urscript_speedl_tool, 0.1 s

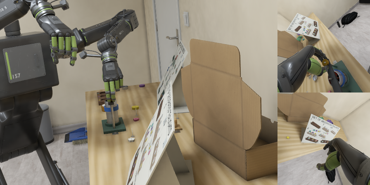R -246 174 1130, -9 99 -6, 78 3 -63, 39, tips 15 10 125, 15 83 125, 6 44 74, -10 41 66, -22 39 59. L -149 385 1428, 1 100 0, -13 0 99, 18, tips 15 -30 124, 23 -65 126, 6 -62 125, -10 -41 57, -22 -41 52. Base. Camera 525, -3 25 97, 99 10 0

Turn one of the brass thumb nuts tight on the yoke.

speedl(in_tool([0.000, 0.000, 0.000, 0.00, 0.00, 0.00]), a=5) # right
rq_move(151) # right
set_thumb([0.000, 0.000, 0.000]) # right
set_index([0.000, 0.000, 0.000]) # right
set_middle([0.000, 0.000, 0.000]) # right
set_ring([0.000, 0.000, 0.000]) # right
set_little([0.000, 0.000, 0.000]) # right
speedl(in_tool([-0.001, 0.003, 0.007, -0.01, 0.00, 1.28]), a=5) # left
rq_move(246) # left
set_thumb([0.000, 0.000, 0.000]) # left
set_index([0.000, 0.000, 0.000]) # left
set_middle([0.000, 0.000, 0.000]) # left
set_ring([0.000, 0.000, 0.000]) # left
set_little([0.000, 0.000, 0.000]) # left
set_base([0.000, 0.000, 0.00])
